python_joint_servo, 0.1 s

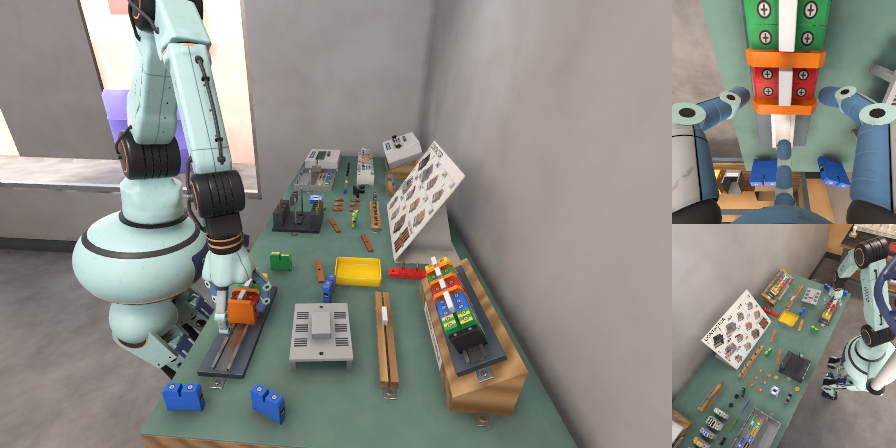R joints 54 25 123 14 27 -28, 221 -333 882, 0 -1 -100, 79 -61 1, 78, tips 0 -47 147, 41 24 147, -40 23 147. Torso joints 272. Base. Camera 369 -856 1328, 8 90 -44, 100 -8 1
arm.servo_j([0.937, 0.437, 2.143, 0.236, 0.478, -0.484])
arm.gripper.move(0.078)
arm.move_thumb(0.000, -0.047, 0.147)
arm.move_index(0.041, 0.024, 0.147)
arm.move_middle(-0.040, 0.023, 0.147)
torso.move(0.272)
base.move(0.000, 0.000, 0.000)

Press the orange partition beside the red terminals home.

arm.servo_j([0.940, 0.428, 2.139, 0.232, 0.489, -0.482])
arm.move_middle(-0.040, 0.024, 0.147)
